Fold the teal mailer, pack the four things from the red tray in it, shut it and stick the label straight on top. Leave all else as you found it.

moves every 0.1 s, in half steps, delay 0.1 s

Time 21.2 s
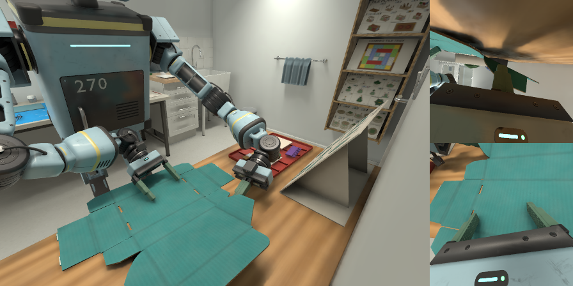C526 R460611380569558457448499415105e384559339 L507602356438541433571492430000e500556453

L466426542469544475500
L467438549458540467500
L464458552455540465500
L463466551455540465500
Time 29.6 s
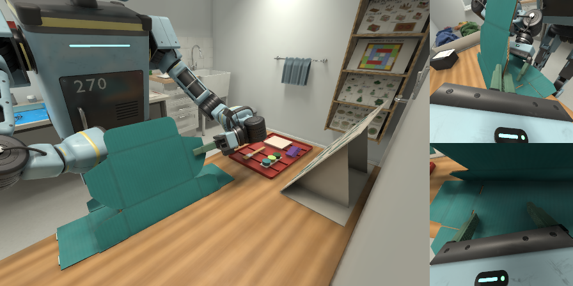C526 R460611380569558457448499415105e384559339 L483579385407519467475535590002e495568468

L547494442543470536500
L547502442544472533500
L547508442548474532500
L545514443550474531500
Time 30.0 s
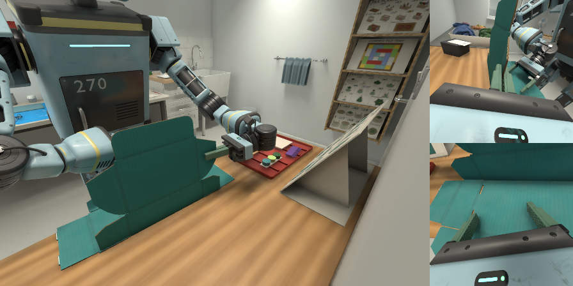C526 R460611380569558457448499415105e384559339 L492577374411505454454497589002e495564459

L542518447550476528500
L536522457543480523500
L529520465535484516514
L519514476524490508500
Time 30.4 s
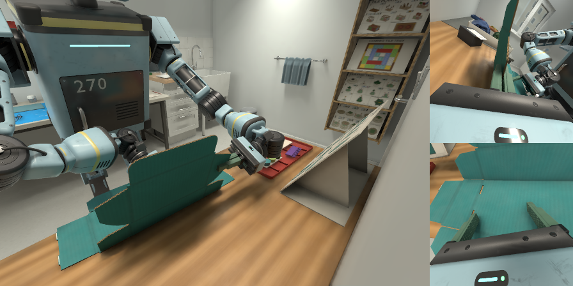C526 R460611380569558457448499415105e384559339 L500581364418504442446461574003e496560451

L511506490511496503510
L513504503
L523502513503498501500
L544504529510496502500
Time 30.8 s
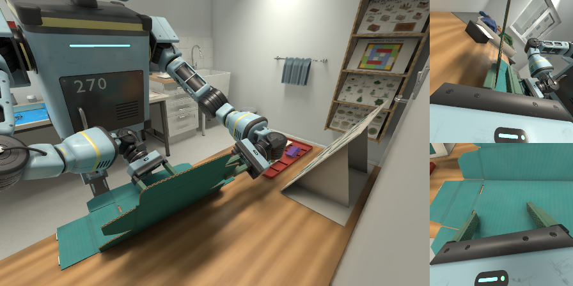C526 R460611380569558457448499415105e384559339 L503582363420506440445453569020e497558450

L560512541521494505492
L544524529538490508500e524486526
L518538509556486512493e515502533
L504544498563484513500
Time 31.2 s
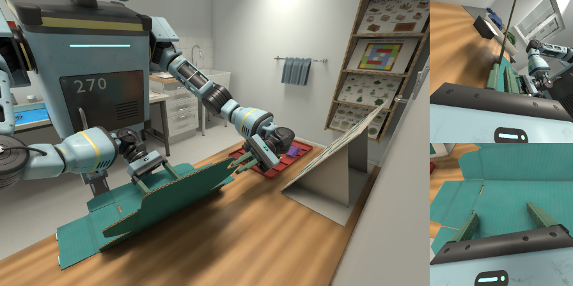C526 R460611380569558457448499415105e384559339 L512584369423513438444442558012e500555454

L502546499563482513494
L500544500561480514500
L497546504560478516500
L489544506559476519500
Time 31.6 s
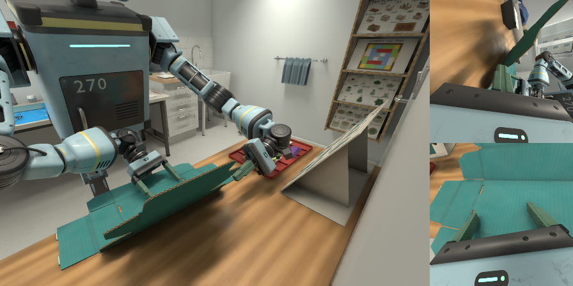C526 R460611380569558457448499415105e384559339 L512595370429536440447416512000e502557459

L482540509556472521500
L479538511554468522500
L475538513552466523500
L475538513552464523500e502508535
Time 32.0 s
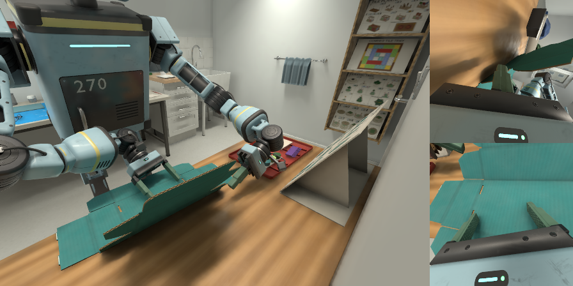C526 R460611380569558457448499415105e384559339 L508602371434548443460413472000e502559464

L474536516548468518500e505504536
L474516532523484497500e509504556
L470498547499504476500e511504582
L461488547486514464500e509498583
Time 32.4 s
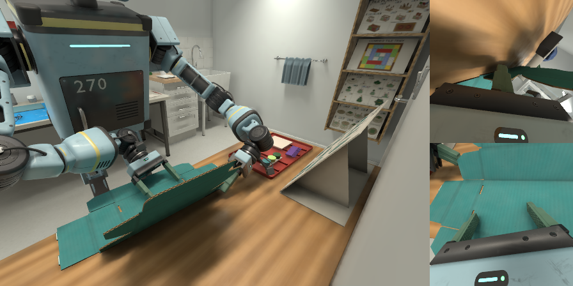C526 R460611380569558457448499415105e384559339 L502608377442561446475423441000e503561478

L452482534483516464500
L443478516486516469500
L438484503492514475500
L437490487494508485500
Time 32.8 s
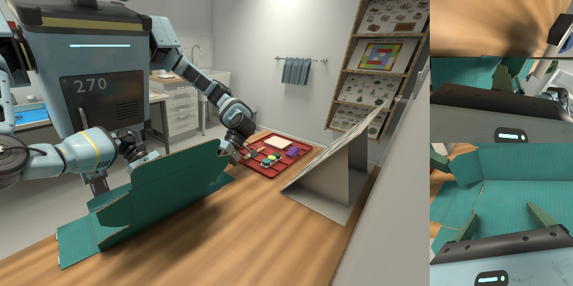C526 R460611380569558457448499415105e384559339 L491604383452569445450427453000e504560489

L443492477497504495500
L465496480
L488498490500502500500
hold
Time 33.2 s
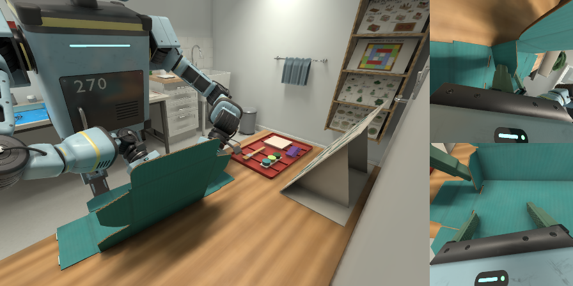C526 R460611380569558457448499415105e384559339 L481602380454570445445429456000e503561487

L502502499500500500500
L507504505502500499500
L533512542504500495500
R490514498505502504494 L553518576510500488516
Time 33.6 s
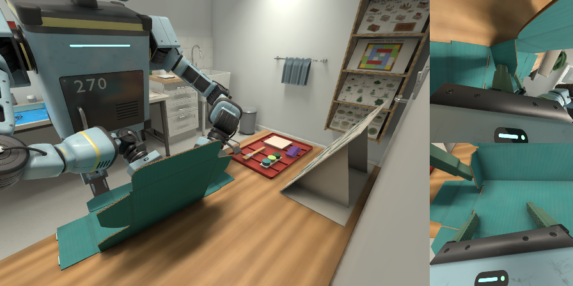C526 R460611380569558457448499415105e384559339 L482603381455571446444430455000e504560489

R469486491508512507500 L529510582525502478500
R443456486512524510475e483492484 L488498560539506466539
R432458499517524516500e485496488 L456494516542506465500
R425488521521518523470e479510499 L443496477537504467533
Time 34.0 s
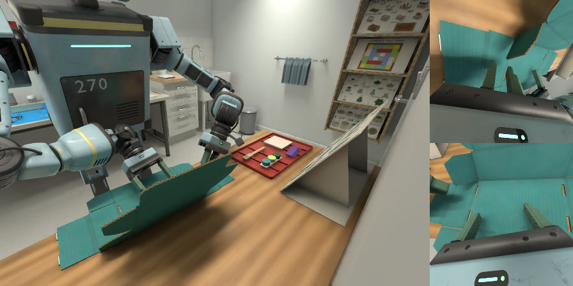C526 R452605378562563454439501421078e382558336 L485604396468587463432452445036e507555491

R423506530524514526500e476522506 L441500452533502472500
R424506532524514526470e474522507 L446500440529502474533
R423510533524514526500e473524509 L446506438527500475500
R425506534524514526471e472522510 L447506437524500476524
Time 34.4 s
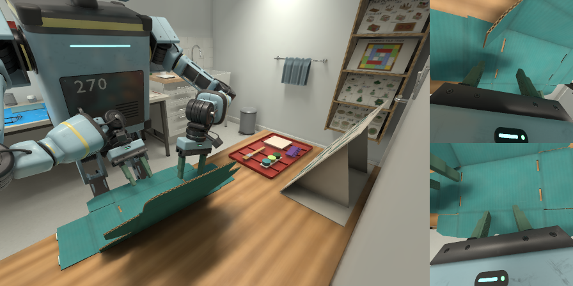C526 R436606385544581461431503428034e376563338 L473604386487598486424481438083e503557463

R425508534524512526500e470522511 L456534449521502480500
R429512532522512525480e467522510 L466558461517502485500
R444528522520510521500e465520507 L482562478
R465542511515508515500e467514501 L494546492
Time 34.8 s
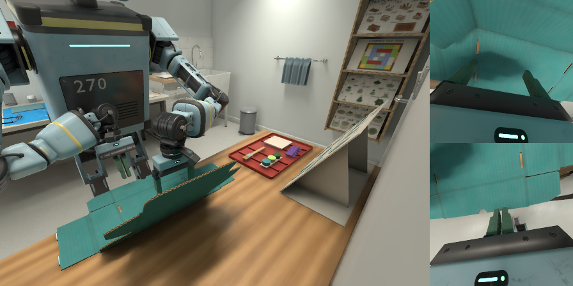C526 R422607391528592471425502434000e371567339 L465611376499600499422499437100e496557448

R487554497507504510500 L501528502500500500500
R505554488
R509536486
hold
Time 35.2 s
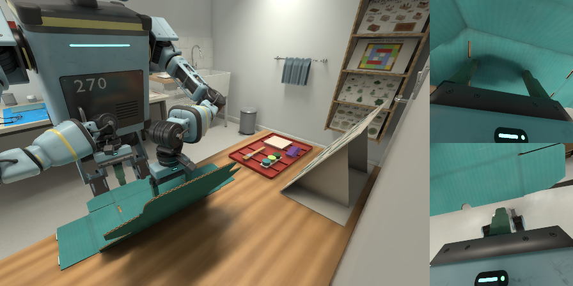C526 R418619391519595476422500437000e365569339 L464613375500600499422499437099e494558446

hold
R502500499
R503500496
R509496491
R516490483502500499500
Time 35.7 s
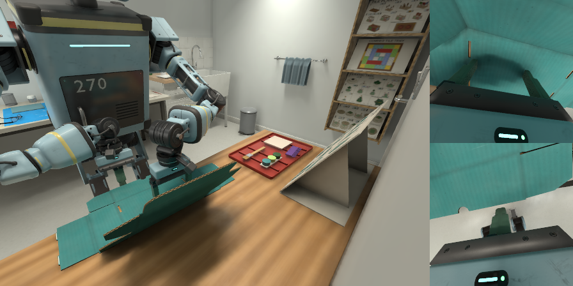C526 R419619390519595476422500437000e365569339 L464613375500600499422499437099e494558446

R516480483504502495500
R511470486510502493500
R512460485514500488500e477472469
R518452475519500484500e468464460
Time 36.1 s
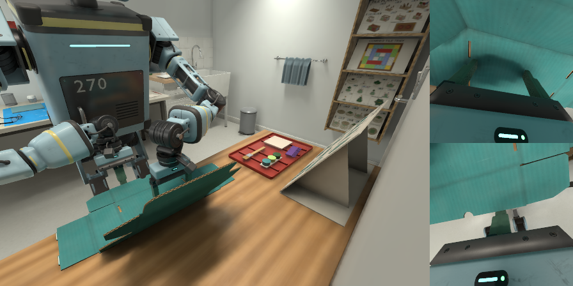C526 R421614388522596481422506438000e362565335 L464613374500600499422499437099e494558446

R526452467520500483500e461462459
R529460465519498485500e459462465
R534466458516498487500
R537474454518498491500
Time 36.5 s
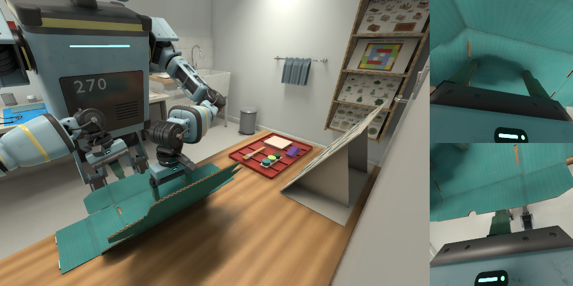C526 R425605383532595496425523439000e354557328 L465613374500600499423499437099e494558446

R536484452519498493500
R537492454520498494500
R533504456518496495500
R533512458516496496500
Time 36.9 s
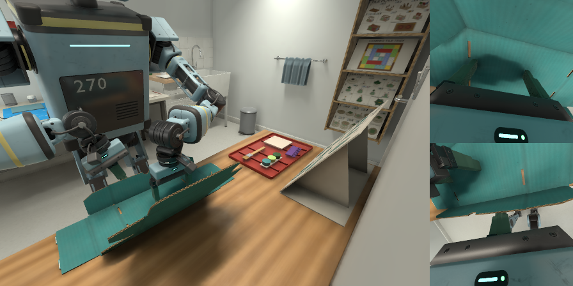C526 R432602375537593510427535441000e348552324 L465613374500600499423499437099e494558446

R527516466513498495500
R522518473512498496500
R511514483
R506508490
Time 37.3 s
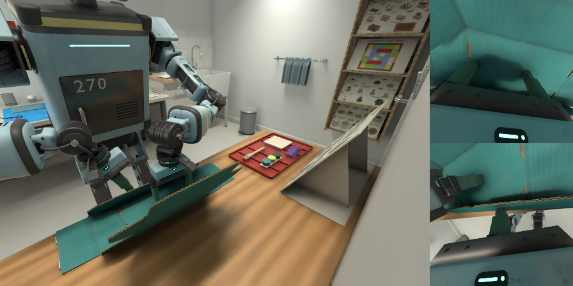C526 R436604369538590520430543443000e346550323 L465613374500600499423499437099e494558446

hold
hold
R503504489500498500500
R503504485500496500500
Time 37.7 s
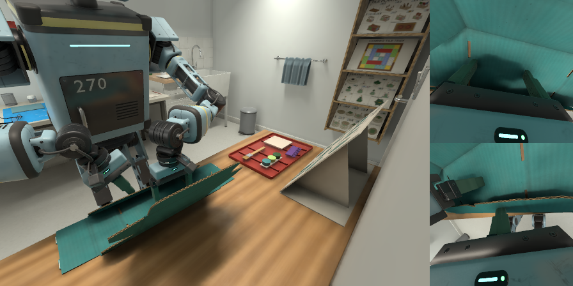C526 R436605369538590521430543443000e346550323 L465613374500600499423499437099e494558446

R502504483497496499500
hold
hold
hold
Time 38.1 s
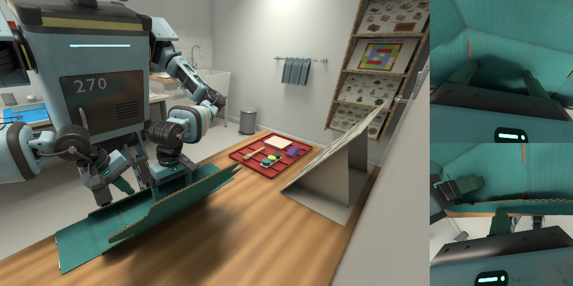C526 R436605368538590522432544441000e346550323 L465613374500600499423499436099e494558446

hold
R481488515484506504500e510498497
R458476535473508505500
R441488530484506495500
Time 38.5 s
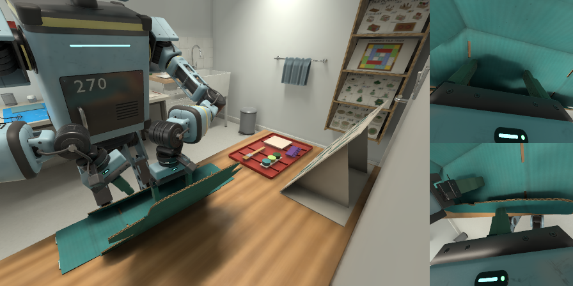C526 R435604369537591518430540441000e346550322 L465613374500600499423499436099e494558446

R436510506501504484500
R430522482519500476500
R433522467531498473500e343452523
R442516462531498473500e366450529
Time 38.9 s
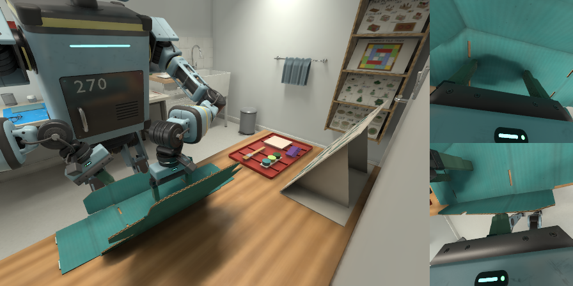C526 R419605371548585518434550443000e321545325 L465613374500600499423499436099e494558446

R452514468527496475500e406452524
R462512470525496478500e439454513
R485502458515500485500e472464503
R511490447
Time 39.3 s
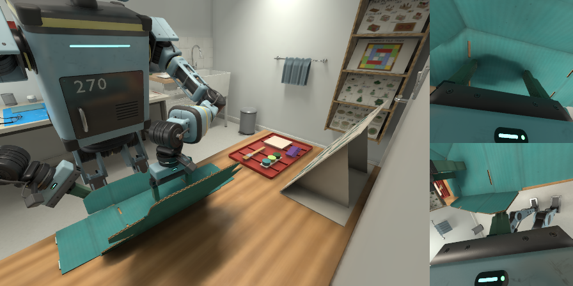C526 R409607363561571535445570454000e307535328 L465613374500600499423499436099e494558446

R535482450
R549482459
R558484472
R562486486
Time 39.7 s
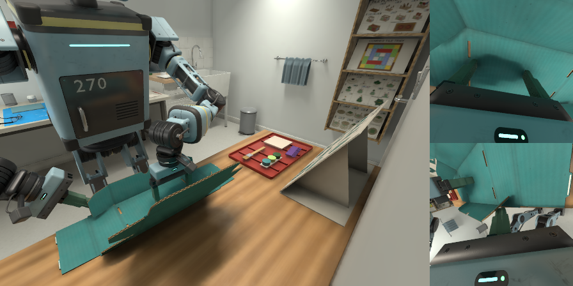C526 R415604355562570535446571454000e310536326 L465613374500600499423499436099e494558446

R564490503
R562494515
R541498515
R519498506
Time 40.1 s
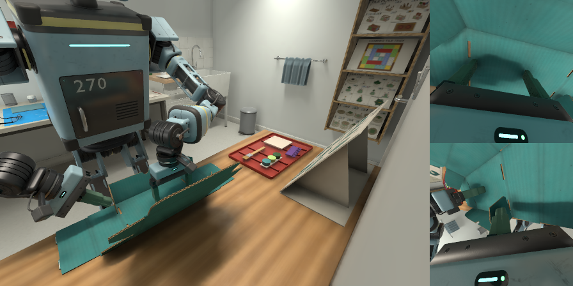C526 R430602356562570535446571454000e322543324 L465613374500600499423499436099e494558446

hold
hold
hold
hold
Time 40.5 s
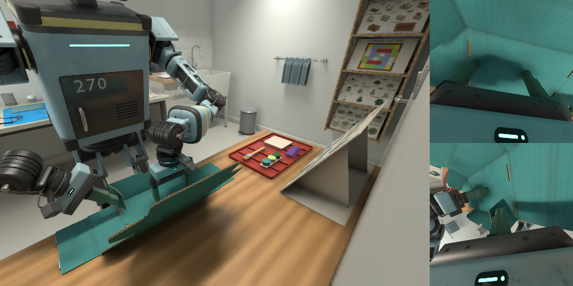C526 R431601356562570535446571454000e322544324 L465613374500600499423499436099e494558446

hold
R501504497
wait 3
R471512465517518516512
R445522432537536533529
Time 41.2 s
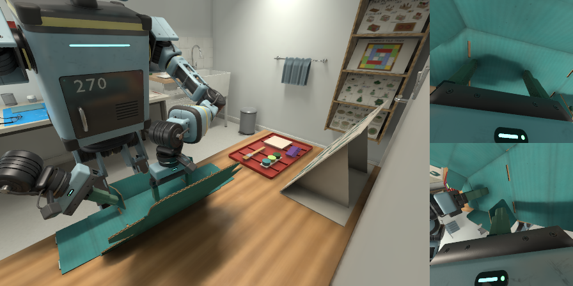C526 R430602355562570535445571456000e321543324 L465613374500600499423499437099e494558446

R444522421544546538500e471466497
R462516432542548537537
R489510443539550536500
R509506452538552534530
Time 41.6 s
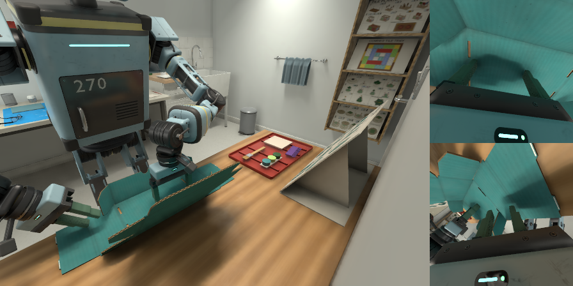C526 R420606340555575538419559501049e318538324 L465613374500600499423499437099e494558446

R519504459536552535500
R522502459536552535529
R522502459535552534500
R524502463535552534524
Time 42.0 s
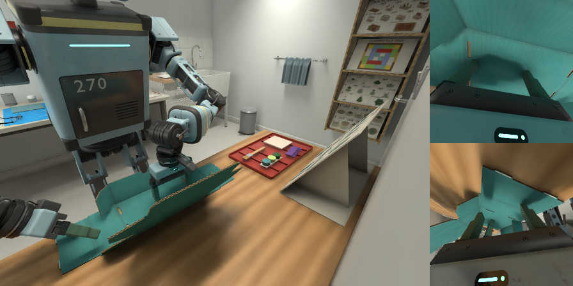C526 R423606331551577539417531547092e324539322 L465613374500600499423499437099e494558446

R530504471532548531500
R536502486527540526500
R530502514515524517500e529500492
R520500539503510510500
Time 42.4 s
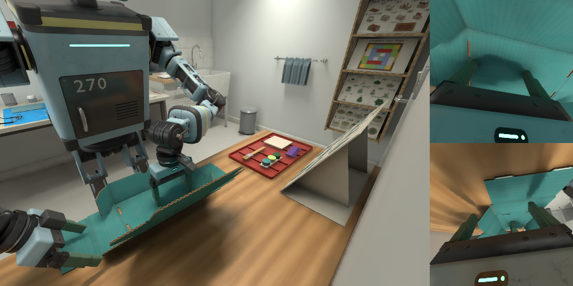C526 R429606326547578540432503573110e330541321 L465613374500600499423499437099e494558446

R496498554494502510497
R480494557489498513500
R487492549489498513478
R509492540491500509460
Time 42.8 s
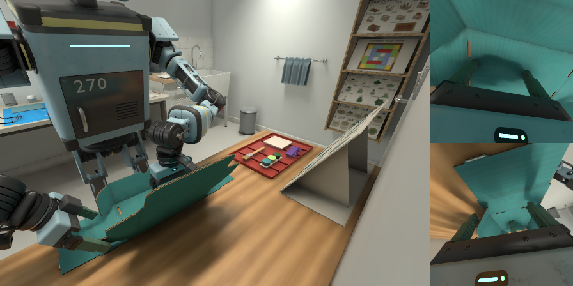C526 R428605338541584535435500576100e331539319 L465613374500600499423499437099e494558446

R528494537497500506468
R540498538497498504477
R541504544491498509500
R536510549488500515519
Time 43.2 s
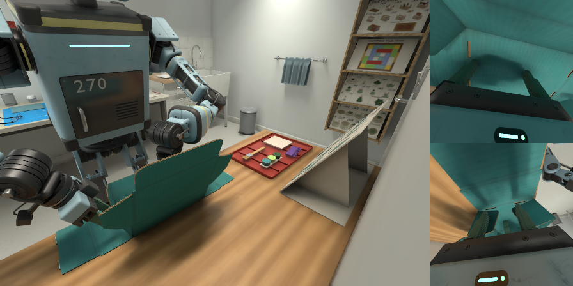C526 R434604346537587532435500576056e340541319 L465613374500600499423499437099e494558446

R532514540490500512500
R526518525496500505530e540510504
R520520517e527508504
R517518511500500500521
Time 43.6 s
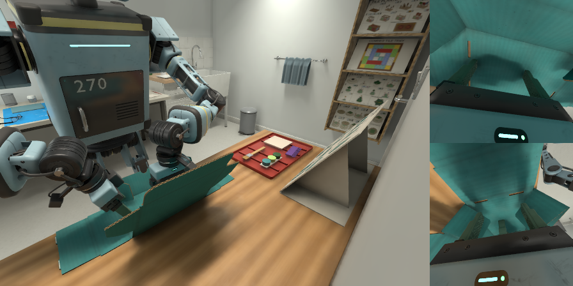C526 R440606354531591526435500576089e349544319 L465613374500600499423499437099e494558446

R514514511
R510508506
R506504503
R502502499502500499487
